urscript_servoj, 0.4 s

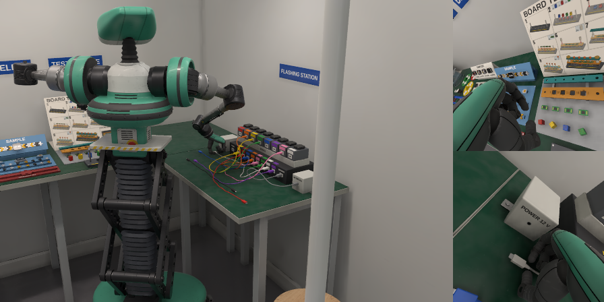R joints 69 39 -105 82 -143 74 -59, 517 -267 -5, 1 0 -100, 55 -83 1, 6, tips 17 32 106, 18 62 107, 6 43 74, -10 40 66, -21 39 60. L joints 101 78 -105 130 -122 107 -56, 374 361 247, -1 1 -100, -25 -97 0, 8, tips 18 -31 107, 18 -64 108, 6 -44 75, -10 -40 66, -21 -39 59. Torso joints 344. Base. Camera -1654 -577 763, 94 11 -32, 12 -99 0
servoj([1.2121, 0.6762, -1.8375, 1.4258, -2.4921, 1.2995, -1.0229]) # right
rq_move(239) # right
set_thumb([0.017, 0.032, 0.106]) # right
set_index([0.018, 0.062, 0.107]) # right
set_middle([0.006, 0.043, 0.074]) # right
set_ring([-0.010, 0.040, 0.066]) # right
set_little([-0.021, 0.039, 0.060]) # right
servoj([1.7695, 1.3571, -1.8252, 2.2662, -2.1284, 1.8707, -0.9746]) # left
rq_move(233) # left
set_thumb([0.018, -0.031, 0.107]) # left
set_index([0.018, -0.064, 0.108]) # left
set_middle([0.006, -0.044, 0.075]) # left
set_ring([-0.010, -0.040, 0.066]) # left
set_little([-0.021, -0.039, 0.059]) # left
set_torso([0.344])
set_base([0.000, 0.000, 0.0000])

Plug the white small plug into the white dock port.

servoj([1.2103, 0.6729, -1.8382, 1.4173, -2.4903, 1.2940, -1.0280]) # right
rq_move(255) # right
set_thumb([0.017, 0.037, 0.106]) # right
set_index([0.019, 0.055, 0.108]) # right
set_middle([0.006, 0.044, 0.075]) # right
servoj([1.7695, 1.3556, -1.8250, 2.2636, -2.1277, 1.8702, -0.9758]) # left
rq_move(232) # left
set_thumb([0.018, -0.030, 0.107]) # left
set_ring([-0.010, -0.040, 0.065]) # left
set_little([-0.022, -0.039, 0.059]) # left
set_base([0.000, 0.000, 0.0002])
